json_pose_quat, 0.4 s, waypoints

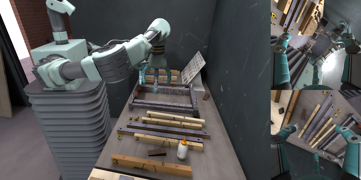R 503 -158 344, -1 0 -100, 13 99 0, 118, tips 0 -67 147, 58 33 147, -58 33 147. L 431 107 291, -1 -97 -26, 87 -13 48, 142, tips 0 82 147, 71 -41 147, -71 -41 147. Base. Camera 427 -799 663, -3 88 -48, 100 2 -3
{"right": {"position": [0.503, -0.158, 0.344], "rotation": [0.003, -0.063, -0.998, -0.002], "gripper": 0.118, "thumb": [0.000, -0.067, 0.147], "index": [0.058, 0.033, 0.147], "middle": [-0.058, 0.033, 0.147]}, "left": {"position": [0.431, 0.107, 0.291], "rotation": [0.527, 0.687, 0.395, -0.307], "gripper": 0.142, "thumb": [0.000, 0.082, 0.147], "index": [0.071, -0.041, 0.147], "middle": [-0.071, -0.041, 0.147]}, "base": [0.000, 0.000, 0.000]}

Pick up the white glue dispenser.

{"right": {"position": [0.568, -0.234, 0.296], "rotation": [0.001, -0.139, -0.990, -0.001], "gripper": 0.089, "thumb": [0.000, -0.057, 0.147], "index": [0.042, 0.024, 0.147], "middle": [-0.042, 0.024, 0.147]}}
